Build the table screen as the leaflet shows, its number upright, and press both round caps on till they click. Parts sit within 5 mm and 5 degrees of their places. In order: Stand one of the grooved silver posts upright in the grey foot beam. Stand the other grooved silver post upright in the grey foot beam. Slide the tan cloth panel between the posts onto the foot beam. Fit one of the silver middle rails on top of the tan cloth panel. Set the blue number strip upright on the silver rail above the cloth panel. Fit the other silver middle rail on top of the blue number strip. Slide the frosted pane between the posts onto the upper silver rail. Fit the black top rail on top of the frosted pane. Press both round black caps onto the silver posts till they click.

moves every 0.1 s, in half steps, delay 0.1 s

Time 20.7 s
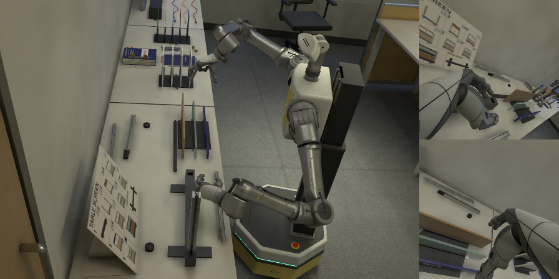C538 R519758705500600500401500517104t509490633i526612635m507613635r489544571e568720784 L527790563509537592600494493044t514479634i526420636m507419635r489457571e633791523

L426506587480496503500
L428504587478498502500
L428504587478498502500
L426506587478496502500
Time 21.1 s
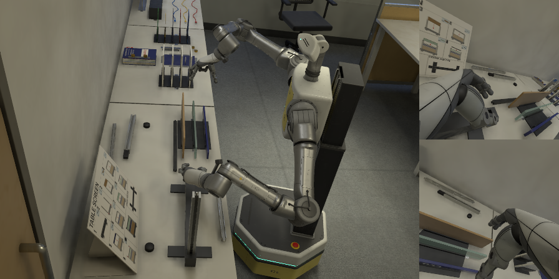C538 R519758705500600500401500517104t509490633i526612635m507613635r489544571e568720784 L510792581508551585600494494044t514479634i526420636m507419635r489457571e617787520

L426506587478496502500
L426504587478496502500
L426504587478496502500
L426506587476496502500
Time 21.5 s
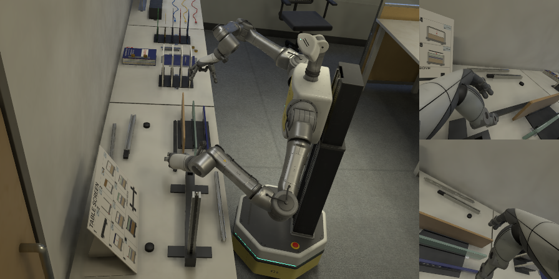C538 R519758705500600500401500517104t509490633i526612635m507613635r489544571e568720784 L494795599507565576600494496044t514479634i526420636m507419635r489457571e595783523

L426506587476498502500
L426506587476498502500
L424506587476498502500
L426508587476496502500
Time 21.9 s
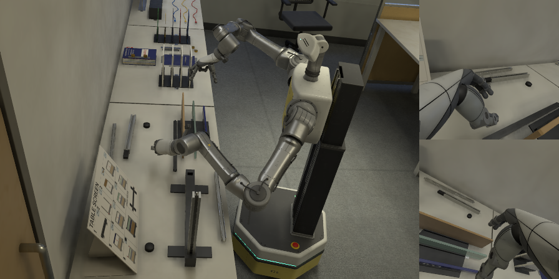C538 R519758705500600500401500517104t509490633i526612635m507613635r489544571e568720784 L477797617506577564600494498044t514479634i526420636m507419635r489457571e571784536

L426508589474496502500
L426508589474498504500
L426508589474498504500
L428510589474498502500
